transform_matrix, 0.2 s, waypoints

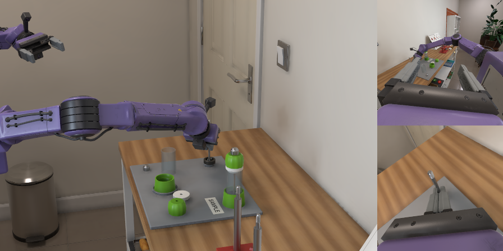R 694 -335 960, 56 47 -68, 64 -77 0, 5. L 337 58 1221, 13 -99 -7, -97 -12 -21, 94. Camera -171 -1675 1630, 48 80 -35, 86 -51 -1
right matrix: 0.524 0.644 0.558 0.694 0.438 -0.765 0.472 -0.335 0.731 -0.003 -0.683 0.960; gripper: 0.005
left matrix: -0.198 -0.971 0.133 0.337 -0.096 -0.116 -0.989 0.058 0.976 -0.208 -0.070 1.221; gripper: 0.094

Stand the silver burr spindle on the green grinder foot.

right matrix: 0.518 0.648 0.558 0.694 0.442 -0.761 0.474 -0.336 0.732 0.001 -0.681 0.973; gripper: 0.000
left matrix: -0.198 -0.971 0.133 0.337 -0.096 -0.115 -0.989 0.058 0.975 -0.209 -0.070 1.221
